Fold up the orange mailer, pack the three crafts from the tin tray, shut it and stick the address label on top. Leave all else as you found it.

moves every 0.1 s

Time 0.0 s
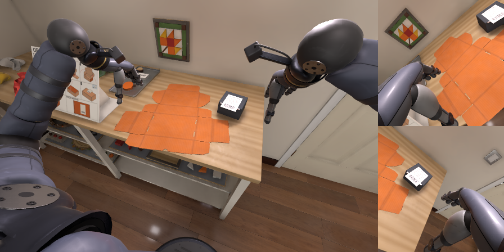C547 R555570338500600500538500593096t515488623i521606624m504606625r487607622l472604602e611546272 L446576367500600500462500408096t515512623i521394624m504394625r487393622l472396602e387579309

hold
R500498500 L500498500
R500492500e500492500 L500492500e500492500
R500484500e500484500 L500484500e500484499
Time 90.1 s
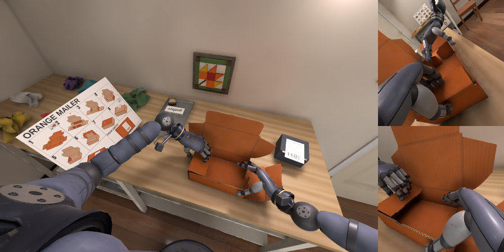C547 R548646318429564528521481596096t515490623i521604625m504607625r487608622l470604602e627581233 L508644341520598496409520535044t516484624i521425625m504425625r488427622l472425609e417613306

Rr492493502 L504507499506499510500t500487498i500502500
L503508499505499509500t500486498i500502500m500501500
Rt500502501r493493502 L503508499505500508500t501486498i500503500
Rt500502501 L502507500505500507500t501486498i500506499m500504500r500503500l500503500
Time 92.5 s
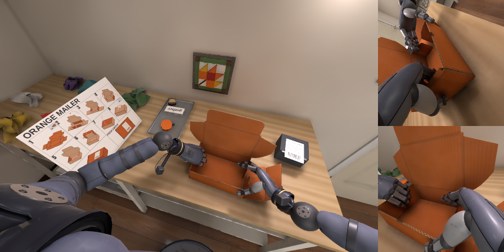C547 R548646318429564528521481596096t516491623i521604625m504607625r488607621l471605602e626581233 L505655344517592536407503536011t513463621i521437624m504436624r488437622l472436609e407613298

Rl506497502 L501506505513501495500t501501500i500499500m500499500
Rl506496503 L501504506512500495500l500498500
Rt498501500l506496502 L500502506511500496500r500499500
Rr492494502l505496503 L499502506510500496500
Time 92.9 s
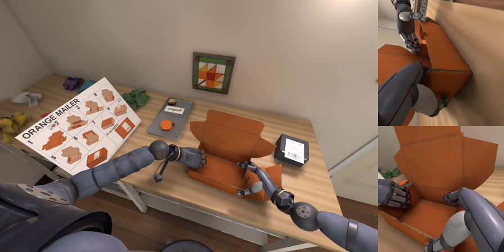C547 R548646318429564528521481596096t516491623i521604625m504607625r488606622l471604602e626581233 L506656344526581553408504538017t515466622i521434624m504435624r488436622l472433609e403614292

Rl505497502 L499503505508500497500i500502499m500501499
Rr492494502l505496502 L499507503i500503499
L500509503502500500500t500500501i500499501m500499501r500498499l501498500
Rl505497502 L500508502t501503502m500499501r500502499l501502500
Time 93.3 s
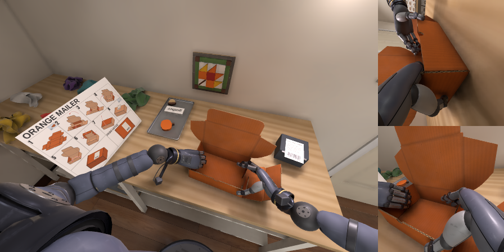C547 R548646318429564528521481596096t516491623i521604625m504607625r488606622l471604602e626581233 L506657346528575560408504538017t514466622i521433624m504434624r488435622l472433609e402614290

Rt498502501l505497502 Lt502498500i500502500m500501500
Rl505497502 Lt502494499i500505499
Rr492495502l505497502 Lt500506501i500502500m500500501r500497500l500497500
Rt498502500l505496503 Lt499508502m500499501r500496500l500496500
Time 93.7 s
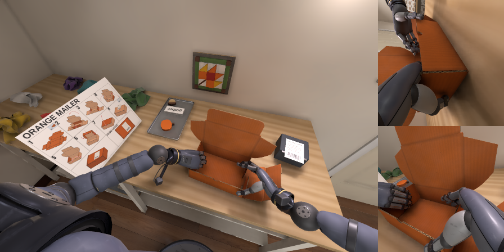C547 R548646318429564528521481596096t516490623i521604625m504607625r488607622l471604602e626581233 L506657346528575560408504538018t515467623i521433625m504434625r488436621l473434609e403615290

Rl505496502 Lt499509502r500496500
Rl505496503 Lt500504501r500499500
Rr492494501l505496502 Lt501500500
Lt501500500i500501500m500499500r500499500l500499500
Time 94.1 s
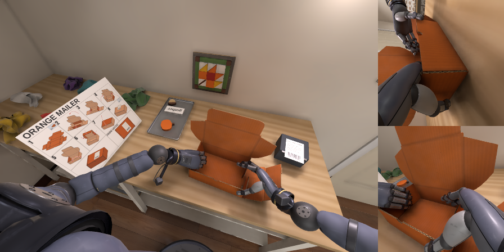C547 R548646318429564528521481596096t515491623i521604625m504607625r488607622l471604602e626581233 L506657346528575559408504538027t515474625i521432626m504433626r488432621l473431609e403615290

R498506500498500502500l505496503 L499505503500501500500r500499500
R498504501500501501500l505496503 L500506505
R499502501502501501500r492495501 L501508506500502500500
R499500502504502501500l506497502 L501509507500503500500
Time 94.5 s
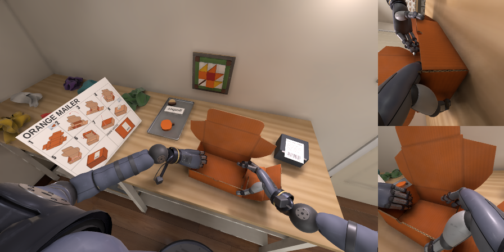C547 R548646318430564531522479595096t515491623i521604625m504607625r486606622l470603603e626582233 L506658347529576559408504539027t515474625i521432626m504432626r488431621l473430609e403614291

R499499503504502500500l506498501 L500509508
R499499504503502500500r495498501l505500501 L500510508501502500500
R499500503502501500500r498499500 L500510505501502500500
Rr499500500l503501500
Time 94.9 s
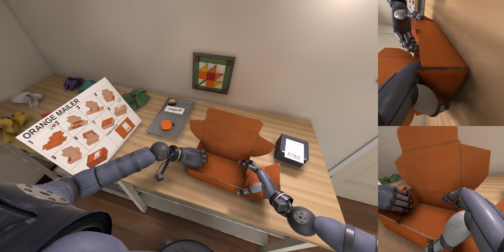C547 R548645319431562537525472593096t515491623i521604625m504607625r482603623l472601604e625584231 L507658348530576558409504542027t515474625i521432626m504432626r488431621l473430609e404614294

Rr500501500l501503499 Li499502499
Rr500502500l500504498 Lt500497500m500502500r500501500l500501500
Rt500502501r502502500 Lt500494500i500501500m500506500r500505500l500505500
Rr502502499 Lt500498499i501500500
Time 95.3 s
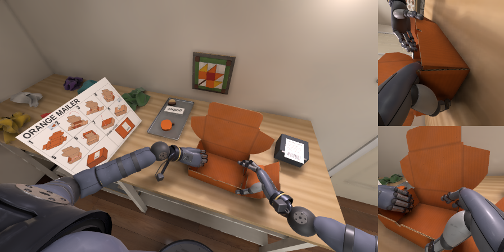C547 R548645319431562537525472593096t514491623i521604625m504607625r483605622l472604603e625584231 L507658348530576558409504542025t515474625i520432625m504434626r488433621l473432609e404614294

Rt501501500r501501499 Lt501488497i500506499m500502499r500505500l500504500
Rr502501499 Lt502472490i500514496m500504497
Rr502501500 L499509502t504460482i499520493m500508495
Rt500501500r502500500 Lt504463483i499517494
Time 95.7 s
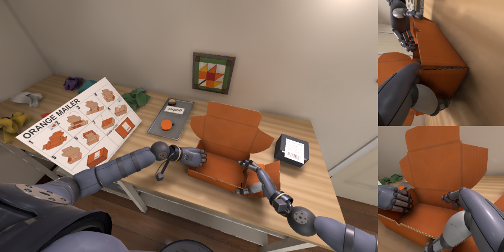C547 R548645319431562537525472593096t516491623i521604625m504607625r487607621l472605602e625584231 L507658349529576558409503541015t516469624i521439624m504439623r488438621l472436609e404614294

Rr501500500 Lt504464483m500506498r500502500l500502500
L502507500501503498500t504468486i500510497m500503500
Rt499502501 Lt505464482i500512495m500504499
Lt505462480i500514494
